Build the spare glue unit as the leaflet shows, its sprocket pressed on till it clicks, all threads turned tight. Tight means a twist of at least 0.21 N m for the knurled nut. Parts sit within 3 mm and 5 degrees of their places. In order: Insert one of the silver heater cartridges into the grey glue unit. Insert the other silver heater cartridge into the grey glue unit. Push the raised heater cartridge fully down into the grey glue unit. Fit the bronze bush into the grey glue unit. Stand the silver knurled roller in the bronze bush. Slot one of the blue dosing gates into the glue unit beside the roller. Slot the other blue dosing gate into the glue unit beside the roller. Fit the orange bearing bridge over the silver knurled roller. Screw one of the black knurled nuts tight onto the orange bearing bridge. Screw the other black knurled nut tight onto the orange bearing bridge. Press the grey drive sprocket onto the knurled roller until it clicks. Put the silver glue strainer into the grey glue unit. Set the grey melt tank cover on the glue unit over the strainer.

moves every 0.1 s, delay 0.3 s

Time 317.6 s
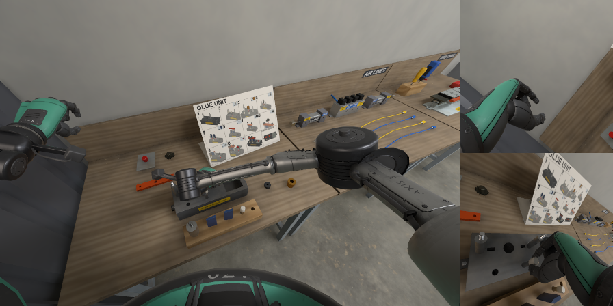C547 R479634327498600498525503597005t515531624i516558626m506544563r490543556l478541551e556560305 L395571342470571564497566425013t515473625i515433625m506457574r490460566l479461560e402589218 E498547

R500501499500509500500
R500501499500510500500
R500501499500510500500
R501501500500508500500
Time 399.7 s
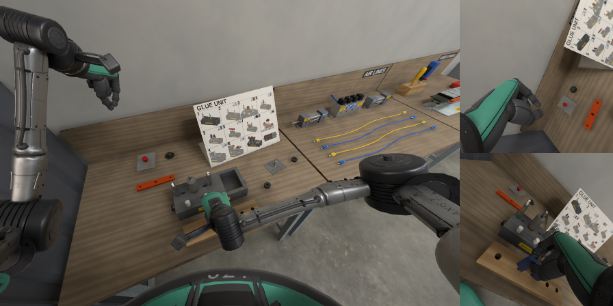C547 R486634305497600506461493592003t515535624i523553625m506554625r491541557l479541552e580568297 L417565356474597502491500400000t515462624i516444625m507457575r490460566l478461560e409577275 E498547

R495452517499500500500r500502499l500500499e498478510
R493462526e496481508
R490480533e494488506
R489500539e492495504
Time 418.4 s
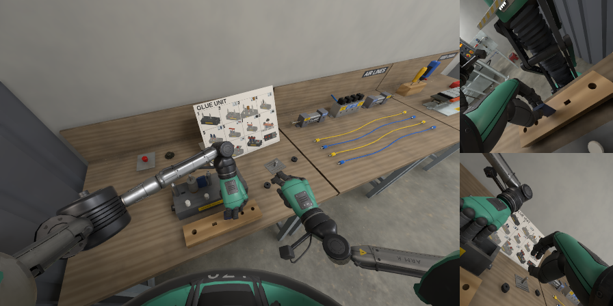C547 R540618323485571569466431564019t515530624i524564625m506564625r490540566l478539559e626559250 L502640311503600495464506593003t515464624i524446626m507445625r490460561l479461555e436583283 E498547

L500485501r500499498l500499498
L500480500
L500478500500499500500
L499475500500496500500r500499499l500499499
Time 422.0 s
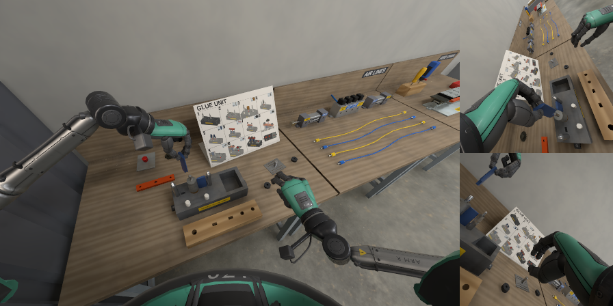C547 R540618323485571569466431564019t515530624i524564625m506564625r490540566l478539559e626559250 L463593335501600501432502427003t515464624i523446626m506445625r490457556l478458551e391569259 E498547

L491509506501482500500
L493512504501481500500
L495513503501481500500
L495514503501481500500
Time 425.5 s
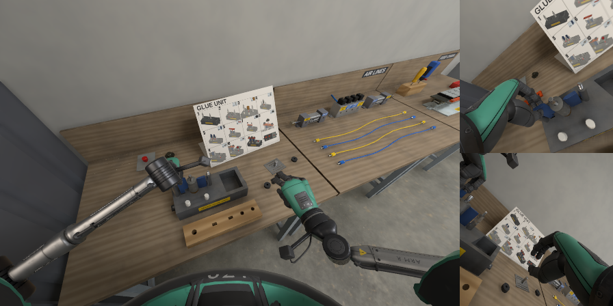C547 R540618323485571569466431564019t515530624i524564625m506564625r490540566l478539559e626559250 L457626333500600504540504409003t515464624i523446626m506445625r490457556l478458551e404588250 E498547

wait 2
L500500500
L500502499
L500503499499501500500
L500503499
L500502500
L500503500t501485495m499506498
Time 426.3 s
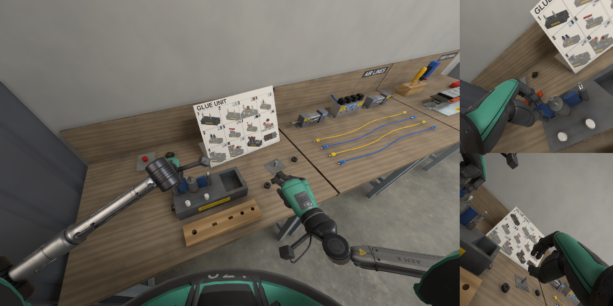C547 R540618323485571569466431564019t515530624i524564625m506564625r490540566l478539559e626559250 L457627333500600504540504409003t515464624i523446626m506445625r490457556l478458551e404588250 E498547

L500503500
L500504499
L500505499
L500505500
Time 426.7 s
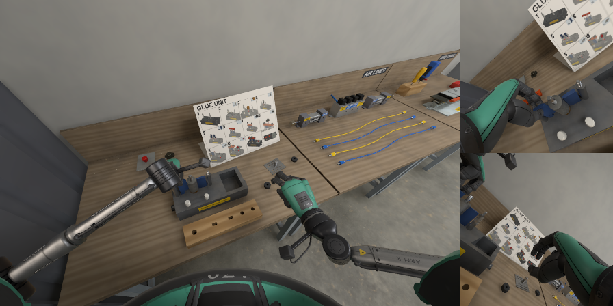C547 R540618323485571569466431564019t515530624i524564625m506564625r490540566l478539559e626559250 L457628333500600503540503408003t515464624i523446626m506445625r490457556l478458551e404589250 E498547

L500505500
L501505500
L501505500
L500505500
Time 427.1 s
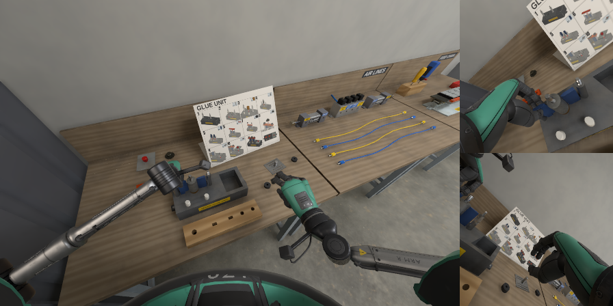C547 R540618323485571569466431564019t515530624i524564625m506564625r490540566l478539559e626559250 L457630333499600503540503408003t515464624i523446626m506445626r490457556l478458551e404589250 E498547

L500504500
hold
L500499499
hold
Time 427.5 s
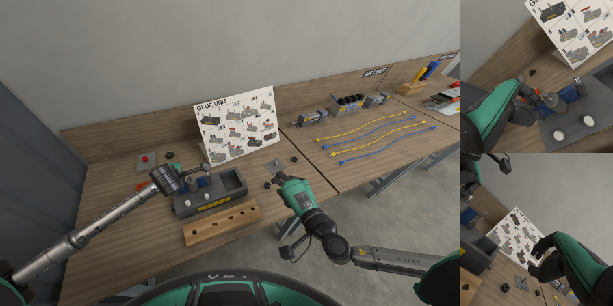C547 R540618323485571569466431564019t515530624i524564625m506564625r490540566l478539559e626559250 L457633333500600503540503408003t515464624i523446626m506445626r490457556l478458551e404589249 E498547

hold
hold
hold
hold
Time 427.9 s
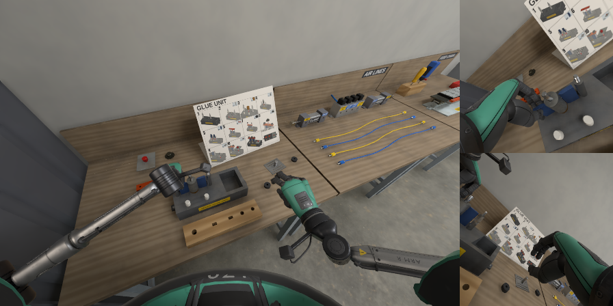C547 R540618323485571569466431564019t515530624i524564625m506564625r490540566l478539559e626559250 L457633333500600503540503408003t514464624i523446626m506445626r490457556l478458551e404589249 E498547

L500500500t501492497i499504498m500504498
Lt500499500i500501500m500501500
Lt500501500i500499500m500499500
Lt500501500i500498500m500498500
Lt500502500i500498500m500497500
Lt500502500i500497500m500497500
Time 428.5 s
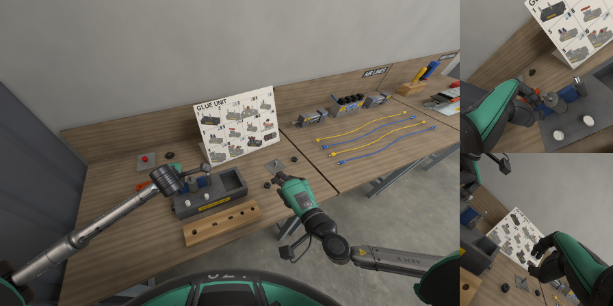C547 R540618323485571569466431564019t515530624i524564625m506564625r490540566l478539559e626559250 L457633333500600503540503408004t515464624i523445626m506445626r490457556l478458551e404589249 E498547

Lt500506500i500492500m500492500r500502502l500501501
Lt501504500m500494500r501503504l501502505
Lr500502506l500501503
Ll501501505
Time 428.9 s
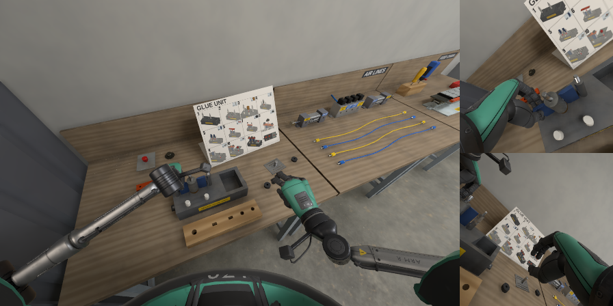C547 R540618323485571569466431564019t515530624i524564625m506564625r490540566l478539559e626559250 L457633333500600503540503408009t514467625i524443626m506442626r490457556l478458551e404589249 E498547

L500495500r500500503l501501504
L500485500r500500502
L499478504502500500500t500504500i500496500m500496500r500500502l501501502
L499477512506500499500t500509500i500491500m500490500r500500502l500500502
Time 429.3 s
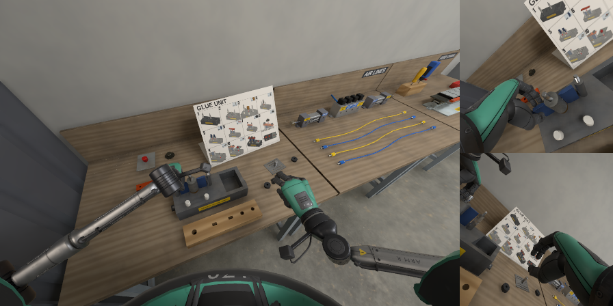C547 R540618323485571569466431564019t515530624i524564625m506564625r490540566l478539559e626559250 L457633333500600503540503408020t515471624i524436626m506436626r490460562l478460556e404589249 E498547

L499482521511500499500t500512500i500488500m500487500r500500502
L498488531515500499500t500510500r500500502
L495494535516500499500
L488497535514500499500
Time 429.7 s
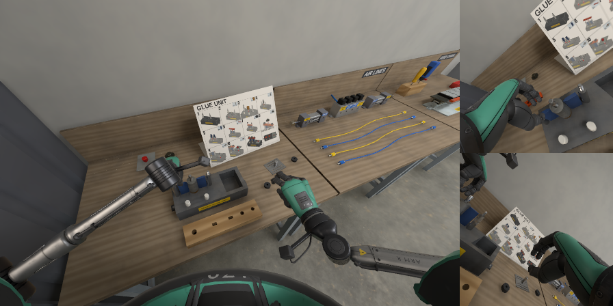C547 R540618323485571569466431564019t515530624i524564625m506564625r490540566l478539559e626559250 L456625335500600507540507408027t515474625i524432626m506433626r490460564l479461559e404588250 E498547

L479498533510500500500e494493504
L469499529506500502500
L462502525502500503500
L460508518498500502500
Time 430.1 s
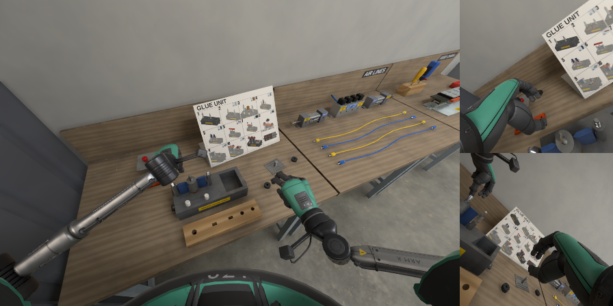C547 R540618323485571569466431564019t515530624i524564625m506564625r490540566l478539559e626559250 L453622350501596528540526412045t515484625i524423626m506423626r490460566l479461560e404588252 E498547

L463517510495500501500
L467526502492500501500
L471534496489500500500
L475540491487500499500e495496500
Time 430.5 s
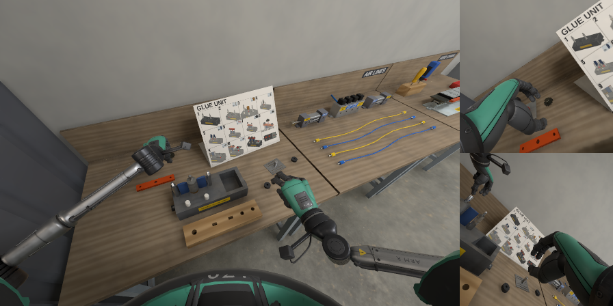C547 R540618323485571569466431564019t515530624i524564625m506564625r490540566l478539559e626559250 L436624361498595530539529413046t515484625i524423626m506423626r490460566l479461560e399583253 E498547

L477542489487500499500e497497501
L478539489488500499500e500499501
L482532490490500499500e501500502
L487524492492500500500
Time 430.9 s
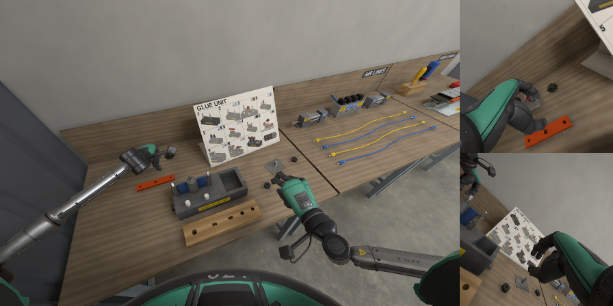C547 R540618323485571569466431564019t515530624i524564625m506564625r490540566l478539559e626559250 L424640358499599514539513409046t515484625i524423626m506423626r490460566l479461560e397581253 E498547

L492514496495500500500
L497505499
hold
hold
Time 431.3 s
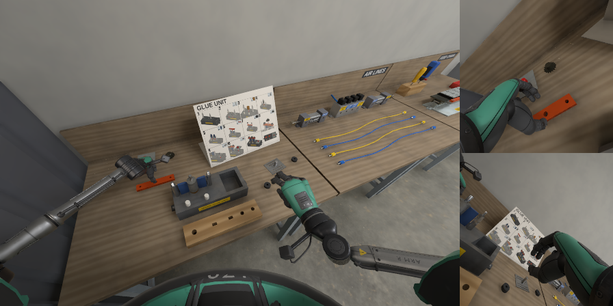C547 R540618323485571569466431564019t515530624i524564625m506564625r490540566l478539559e626559250 L417653354500600500539500408046t515484625i524423626m506423626r490460566l479461560e398582253 E498547

hold
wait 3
L501510499
L501519498
L501521499
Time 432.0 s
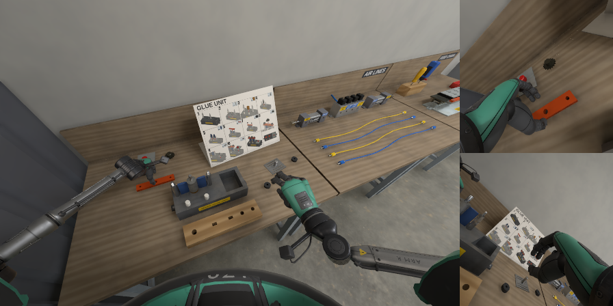C547 R540618323485571569466431564019t515530624i524564625m506564625r490540566l478539559e626559250 L417653354500600499539499408046t515484625i524423626m506423626r490460566l479461560e398582254 E498547

L500517500
L500509500
hold
L500502499500499500500t500493500i500506500m500505500
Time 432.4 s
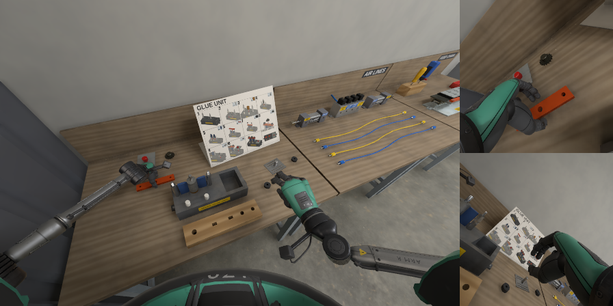C547 R540618323485571569466431564019t515530624i524564625m506564625r490540566l478539559e626559250 L417661353500600499539499408046t515484625i524423626m506423626r490460566l479461560e400584254 E498547

Li500506500
Lm500506500
Lt500493500i500506500m500506500
Li500506500m500505500
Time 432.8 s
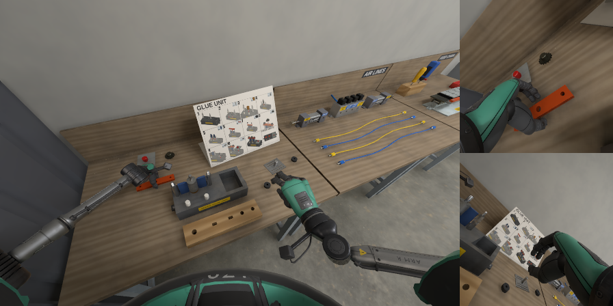C547 R540618323485571569466431564019t515530624i524564625m506564625r490540566l478539559e626559250 L417661354500600500540500408042t515483625i524426626m506425626r490460566l479461560e401585254 E498547

Lt500494500i500506500m500506500
Lt501493500i500506500m501506500
Lt501492500i500501500m501506500
Lt501496499i500502499m500501499
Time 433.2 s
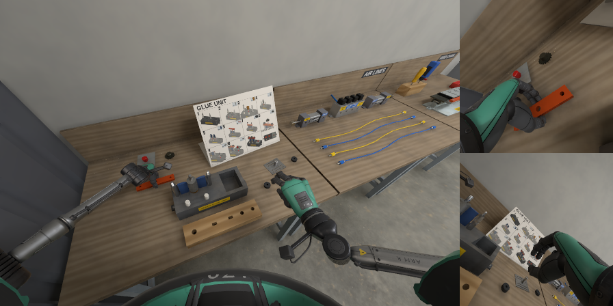C547 R540618323485571569466431564019t515530624i524564625m506564625r490540566l478539559e626559250 L417661354500600500540500408031t514479625i524433626m506432626r490460566l479461560e401585254 E498547

Lt501489497i500505498m499503498r500500499l500500499
Lt501483496i499508498m499506497r500500497l501500497
Lt502479494i499509497m500509496
Lm500508497r500500497
Li499509498r500500497l501500497
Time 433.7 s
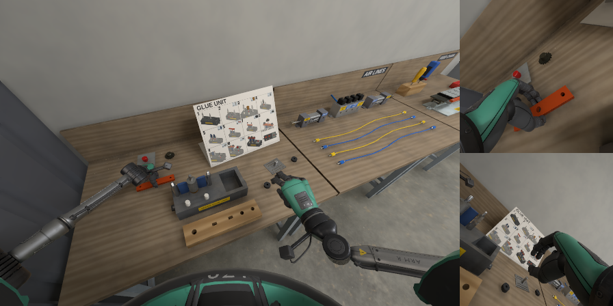C547 R540618323485571569466431564019t515530624i524564625m506564625r490540566l478539559e626559250 L417661354500600499540499408027t515477625i524436625m506435625r490460566l478461559e401585254 E498547

hold
Lr500500497
Lr500499497l500500498
L499496499
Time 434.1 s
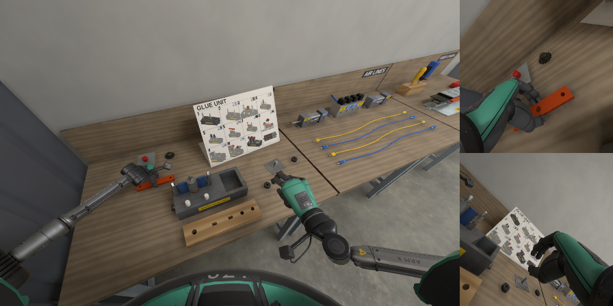C547 R540618323485571569466431564019t515530624i524564625m506564625r490540566l478539559e626559250 L417662354500600499540499408025t515476624i524436625m506436625r490460562l479461557e401585254 E498547

L500487499t502480495r500499497l500500498
L502473500
L507460498
L511453496i498510497m499509497r499499499l500499499
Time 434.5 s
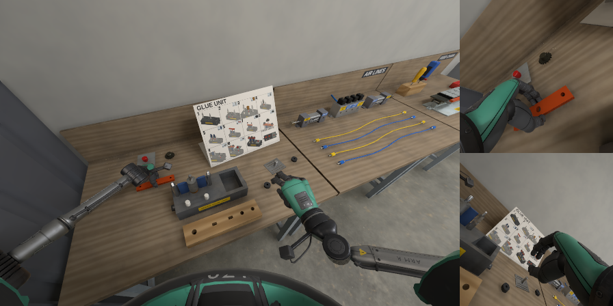C547 R540618323485571569466431564019t515530624i524564625m506564625r490540566l478539559e626559250 L417661353500600500540500408025t515476624i524436626m506435625r490460559l479461554e401585254 E498547

L515451494e487486500
L517450494e489486502
L518449494t502481495r500498499l500499499e492488504
L518449494e495489506
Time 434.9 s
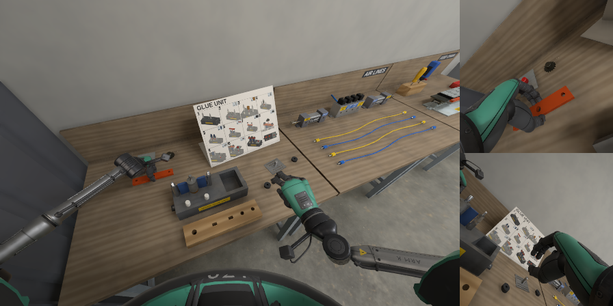C547 R540618323485571569466431564019t515530624i524564625m506564625r490540566l478539559e626559250 L420644352500600500540500408025t515475624i524436626m506435625r490459557l479460552e395579252 E498547

L517450493
L520454493
L526463491
L535475488
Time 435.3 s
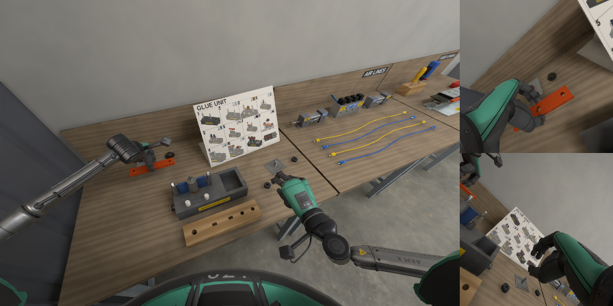C547 R540618323485571569466431564019t515530624i524564625m506564625r490540566l478539559e626559250 L427625350500600500540500408025t515476624i524436626m506436626r490457556l478459551e392575253 E498547

L543488485
L547499484
L547506484
L542510485500499499500e521514511
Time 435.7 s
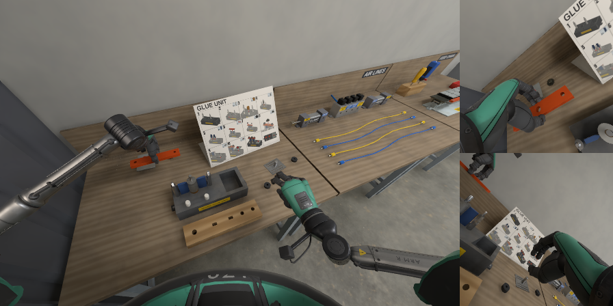C547 R540618323485571569466431564019t515530624i524564625m506564625r490540566l478539559e626559250 L439609346500600500540500408025t515476624i524436626m506436626r490457556l478459551e394575258 E498547

L533512488
L522513492
L512512496
L506513498
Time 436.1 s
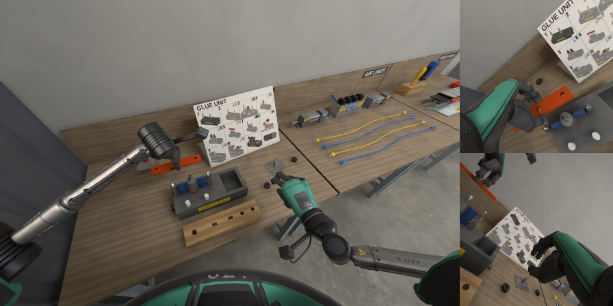C547 R540618323485571569466431564019t515530624i524564625m506564625r490540566l478539559e626559250 L460612339500600500541500409025t515476624i524436626m506436626r490457556l478459551e405583264 E498547

L502513499
L501510499
hold
L500500500
